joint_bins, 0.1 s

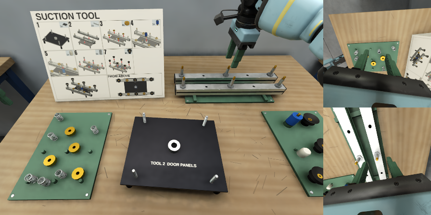R joints 126 17 -94 34 -85 94 -74, 695 -261 970, 0 0 -100, 100 1 0, 52. L joints 128 74 -81 116 100 -105 117, 421 385 1015, 0 0 -100, 96 -27 0, 46. Torso joints 384. Base. Head 0 50. Camera 200 0 1282, 65 0 -76, 0 -100 0

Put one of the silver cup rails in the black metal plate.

125 129 128 130 127 125 129 121 128 128 129 128 127 129 141 106 128 128 128 128 128 128
